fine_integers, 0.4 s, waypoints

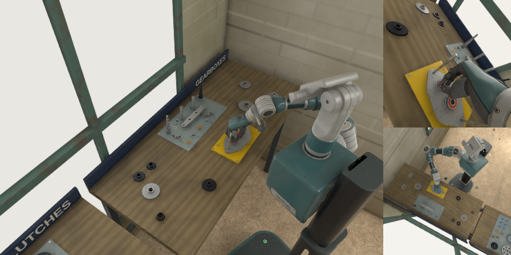R 430 -67 53, 0 0 -100, 65 76 0, 3, tips 15 38 124, 23 56 126, 6 56 125, -9 40 65, -21 39 59. Base. Camera -183 626 1091, 55 -40 -73, -59 -81 0
43026,-6676,5251,10902,29444,-33,319,1524,3780,12419,2341,5592,12555,617,5604,12513,-949,3990,6537,-2134,3934,5914,0,0,0

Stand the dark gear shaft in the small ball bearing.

42980,-6654,8177,10905,29444,-34,296,1544,3750,12468,2346,5565,12593,617,5624,12523,-951,4008,6482,-2113,3937,5906,6,9,2
